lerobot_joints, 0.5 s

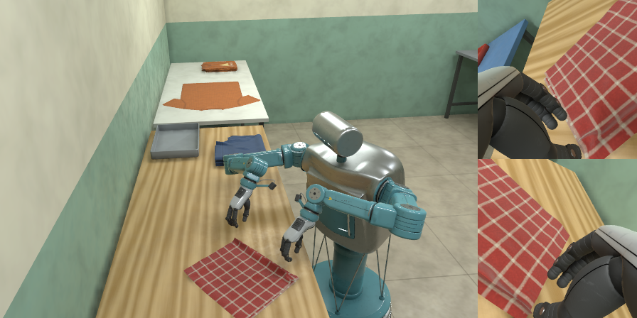R joints 103 36 -62 113 59 -100 63, 587 -136 107, 0 0 -100, 100 5 0, 31, tips 15 24 125, 21 70 125, 4 70 125. L joints 133 36 -98 116 73 -83 84, 569 120 106, 0 0 -100, -100 -5 0, 31, tips 15 -23 124, 21 -70 125, 4 -70 125. Torso joints 108. Base. Camera 1362 815 1018, -56 -69 -46, -77 64 -2
{"right_j1.pos": 102.9, "right_j2.pos": 35.9, "right_j3.pos": -62.2, "right_j4.pos": 113.4, "right_j5.pos": 58.5, "right_j6.pos": -100.0, "right_j7.pos": 63.1, "right_grip.pos": 33, "right_thumb_x.pos": 15.0, "right_thumb_y.pos": 23.8, "right_thumb_z.pos": 124.6, "right_index_x.pos": 21.2, "right_index_y.pos": 70.0, "right_index_z.pos": 125.0, "right_middle_x.pos": 4.2, "right_middle_y.pos": 70.1, "right_middle_z.pos": 125.1, "left_j1.pos": 133.1, "left_j2.pos": 36.5, "left_j3.pos": -97.7, "left_j4.pos": 116.0, "left_j5.pos": 73.1, "left_j6.pos": -82.6, "left_j7.pos": 84.1, "left_grip.pos": 33, "left_thumb_x.pos": 15.0, "left_thumb_y.pos": -23.3, "left_thumb_z.pos": 124.0, "left_index_x.pos": 20.8, "left_index_y.pos": -70.1, "left_index_z.pos": 124.9, "left_middle_x.pos": 3.8, "left_middle_y.pos": -69.6, "left_middle_z.pos": 124.8, "t1.pos": 108.3, "forward.pos": 0.0, "left.pos": 0.0, "turn_left.pos": 0.0}

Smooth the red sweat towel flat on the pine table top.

{"right_j1.pos": 98.3, "right_j2.pos": 34.9, "right_j3.pos": -65.7, "right_j4.pos": 111.7, "right_j5.pos": 53.2, "right_j6.pos": -94.3, "right_j7.pos": 61.9, "right_grip.pos": 32, "right_thumb_x.pos": 15.0, "right_thumb_y.pos": 23.3, "right_thumb_z.pos": 123.8, "right_index_x.pos": 21.2, "right_index_y.pos": 70.1, "right_index_z.pos": 125.0, "right_middle_x.pos": 4.2, "right_middle_y.pos": 70.2, "right_middle_z.pos": 125.0, "left_j1.pos": 128.8, "left_j2.pos": 32.0, "left_j3.pos": -101.7, "left_j4.pos": 114.0, "left_j5.pos": 67.3, "left_j6.pos": -80.3, "left_j7.pos": 89.7, "left_grip.pos": 33, "left_thumb_x.pos": 15.0, "left_thumb_y.pos": -23.5, "left_thumb_z.pos": 124.0, "left_index_x.pos": 20.8, "left_index_y.pos": -70.1, "left_index_z.pos": 124.9, "left_middle_x.pos": 3.8, "left_middle_y.pos": -69.3, "left_middle_z.pos": 124.7, "t1.pos": 108.7, "forward.pos": 0.0, "left.pos": 0.1, "turn_left.pos": 0.0}
